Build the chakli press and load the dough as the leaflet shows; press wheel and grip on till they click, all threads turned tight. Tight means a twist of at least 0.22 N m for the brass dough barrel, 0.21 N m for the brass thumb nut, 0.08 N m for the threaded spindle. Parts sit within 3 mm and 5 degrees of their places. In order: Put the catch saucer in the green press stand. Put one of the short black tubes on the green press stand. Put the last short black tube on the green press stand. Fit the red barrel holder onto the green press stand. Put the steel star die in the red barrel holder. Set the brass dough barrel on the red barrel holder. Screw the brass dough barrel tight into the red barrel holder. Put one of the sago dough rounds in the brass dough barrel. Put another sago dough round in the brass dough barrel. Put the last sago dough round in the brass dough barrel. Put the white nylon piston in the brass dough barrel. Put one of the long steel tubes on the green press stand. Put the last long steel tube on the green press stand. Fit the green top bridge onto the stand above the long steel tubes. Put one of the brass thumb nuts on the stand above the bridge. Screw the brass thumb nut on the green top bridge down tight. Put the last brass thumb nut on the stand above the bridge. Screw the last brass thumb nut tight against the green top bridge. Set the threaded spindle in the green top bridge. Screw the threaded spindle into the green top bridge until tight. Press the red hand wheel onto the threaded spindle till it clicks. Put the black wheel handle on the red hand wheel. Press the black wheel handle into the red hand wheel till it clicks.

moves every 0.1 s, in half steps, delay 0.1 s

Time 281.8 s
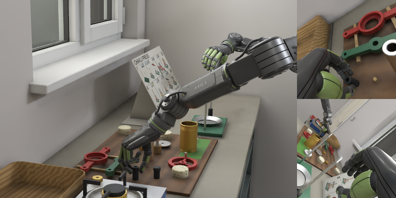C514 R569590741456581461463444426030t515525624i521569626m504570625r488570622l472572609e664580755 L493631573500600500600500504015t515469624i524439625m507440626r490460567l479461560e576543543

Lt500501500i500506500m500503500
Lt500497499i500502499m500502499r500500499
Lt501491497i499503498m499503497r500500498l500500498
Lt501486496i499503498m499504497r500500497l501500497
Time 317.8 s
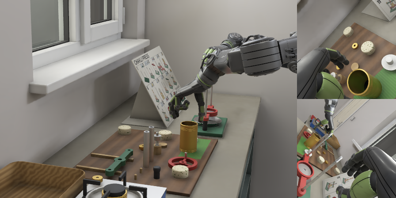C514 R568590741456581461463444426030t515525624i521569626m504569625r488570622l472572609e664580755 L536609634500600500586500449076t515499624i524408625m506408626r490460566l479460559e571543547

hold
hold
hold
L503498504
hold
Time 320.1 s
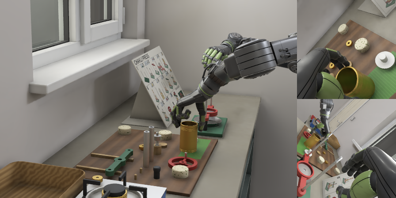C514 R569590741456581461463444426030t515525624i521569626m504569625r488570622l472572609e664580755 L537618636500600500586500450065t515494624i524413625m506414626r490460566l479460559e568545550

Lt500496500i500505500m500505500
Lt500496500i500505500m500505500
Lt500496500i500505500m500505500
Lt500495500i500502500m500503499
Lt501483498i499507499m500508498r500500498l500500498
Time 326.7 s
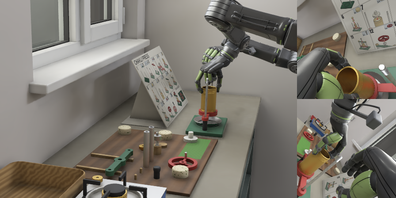C514 R569590741456581461463444426030t515525624i521569626m504569625r488570622l472572609e664581755 L561603705500600500599500511051t516487624i524421625m506421625r490457556l478458551e560523645

L502496498500614502500i499514498e469482417
L502498498500614502500t501474495m500513497
L504498497498614500500i498513498e477494415
L504496497498608500500t501474495e486492431
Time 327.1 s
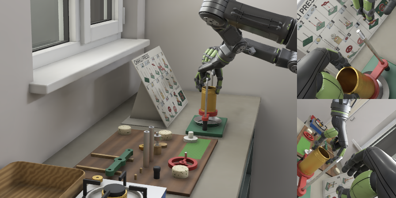C514 R569590741456581461463444426030t515525624i521569626m504569625r488570622l472572609e664581755 L562603705500600499566500425051t516487624i524421625m506421625r490457556l478458551e552518623

L502496498500582500500e495488456
L500498498502554500500
L502496498500540500500t500475496e505482497
L504498497500538498500e515466513
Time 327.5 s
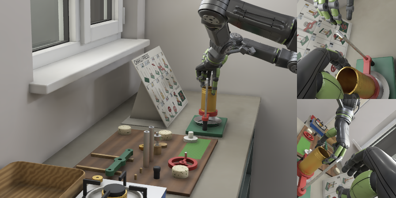C514 R569590741456581461463444426030t515525624i521569626m504569625r488570622l472572609e664581755 L562603705499600500527500404051t516487624i524421625m506421625r490457556l478458551e551516617

L502498498500538498500
L500496498500538500500e506488509
L500498498500538502500e485532489
L502498498500538502500e472570471
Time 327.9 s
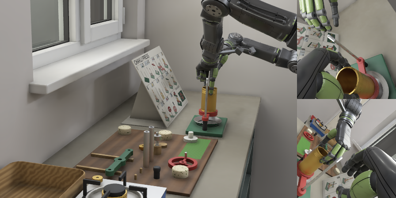C514 R569590741456581461463444426030t515525624i521569626m504569625r488570622l472572609e664581755 L562603705500600500499500400052t515488625i524421625m506421625r490457556l478458551e554511618

L503498495498540500500
L501498496500540500500e478582474
L501496496500540500500e484582481
L501496496500548500500e489590496
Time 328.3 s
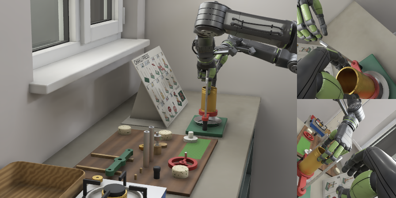C514 R569590741456581461463444426030t515525624i521569626m504569625r488570622l472572609e664581755 L562603705500600500470500404051t515488625i524421625m506421626r490457556l478458551e549526612

Re498498498 L502498498498570502500e495600517
L501498496498588502500
L501498494498602502500
L501498494498606502500
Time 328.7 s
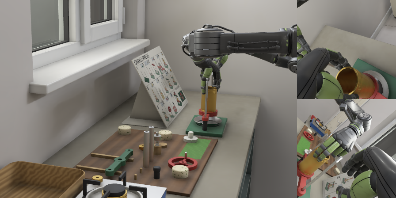C514 R569590741456581461463444426030t515525624i521569626m504569625r488570622l472572609e664581755 L562603704499600500419500442051t514487625i524421625m506421626r490457556l478458551e548546619

L501498496500572500500
L501498496500528500500
L501496496
hold
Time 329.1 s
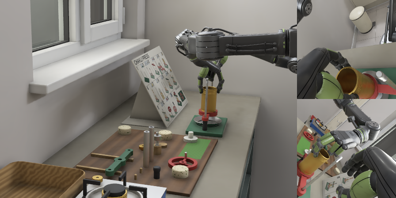C514 R569590741456581461463444426030t515525624i521569626m504569625r488570622l472572609e664581755 L562603704500600501404500471051t514487625i524421625m506421626r490457556l478458551e550548627

L501500496t502480497i499510499m500510498
L502500498t501492500i500504500m500504500
L502500498498492502500t500501500i500499500m500499500
L502500500500458502500t500503500i500497500m500497500
L502500502500420500500t500504500i500495500m500495500
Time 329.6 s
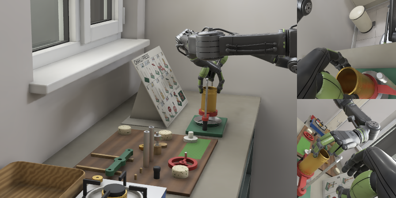C514 R569590741456581461463444426030t515525624i521569626m504569625r488570622l472572609e664581755 L562603704499600500405500469054t514489625i524421626m506420626r490457556l478458551e550548627

L502498500502404500500t501506500i500492500m500493500r500501502l500501501e485484424
L500496500502406500500t501504500i500495500m500495500r500502506l501502505e489460435
L500496502504414499500t501501500r500501504l500501504
Re496498501 L500498502502424500500r500503504l500501503e497450474
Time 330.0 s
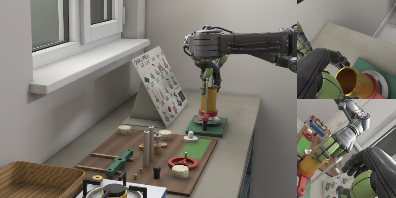C514 R569590741456581461463444426030t515525624i521569626m504569625r488570622l472572609e664580755 L562603705499600499449499414067t514495625i524413626m506413626r490459559l478460554e547541611

L502498500502432498500m501500500r500502504l501502503
L502496500502434498500l501502503e500482492
L502498500500434498500e498518492
L500498498500432500500r500500502l500500502
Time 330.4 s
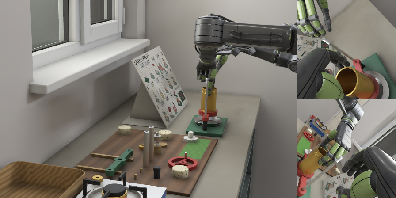C514 R569590741456581461463444426030t515525624i521569626m504569625r488570622l472572609e664580755 L562603705500600500491500400066t515494625i524413626m506413626r490461564l479462557e547535608

L498496500502426500500r500499501
L498496502502416500500r500499501
L498498500502406500500t500499500r500499501l501499501
L500498500502400500500
